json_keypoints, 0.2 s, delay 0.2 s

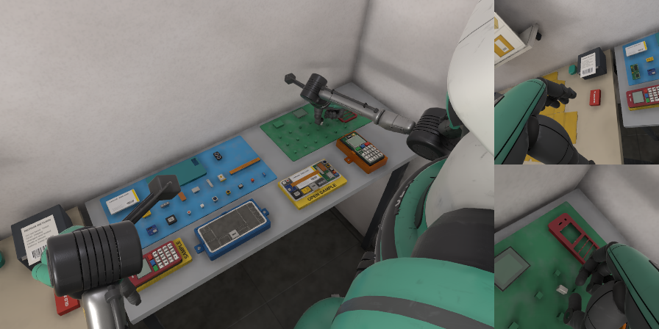R 413 -521 21, 0 0 -100, -21 -98 0, 3, tips 18 34 106, 18 61 108, 6 43 74, -10 40 66, -21 39 60. L 415 274 340, 0 0 -100, -100 0 0, 96, tips 15 12 123, 21 -106 124, 4 -106 125, -12 -107 122, -28 -104 102. Base. Camera 116 328 812, 39 -53 -75, -83 -56 -3
{"right": {"points": [413.4, -521.4, 141.4, 415.7, -509.8, 21.4, 410.9, -532.3, 21.4], "thumb": [17.7, 33.8, 106.2], "index": [18.3, 60.6, 107.6], "middle": [6.3, 43.2, 74.4], "ring": [-9.9, 40.1, 66.1], "little": [-20.9, 39.1, 59.6]}, "left": {"points": [414.9, 273.8, 460.5, 356.9, 273.7, 340.5, 472.9, 273.8, 340.5], "thumb": [15.1, 12.0, 123.1], "index": [21.1, -105.7, 124.2], "middle": [4.0, -106.2, 125.3], "ring": [-12.5, -106.9, 121.5], "little": [-28.1, -104.4, 102.2]}, "base": [0.0, 0.0, 0.000]}

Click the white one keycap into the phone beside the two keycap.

{"right": {"points": [418.9, -523.0, 135.0, 420.7, -511.4, 15.0, 416.2, -534.0, 15.0], "thumb": [17.7, 33.7, 106.2], "index": [18.3, 60.6, 107.5], "middle": [6.2, 43.2, 74.6], "ring": [-9.9, 40.1, 65.8], "little": [-21.4, 38.4, 59.4]}, "left": {"points": [414.9, 273.7, 460.4, 356.9, 273.6, 340.4, 472.9, 273.7, 340.4]}}
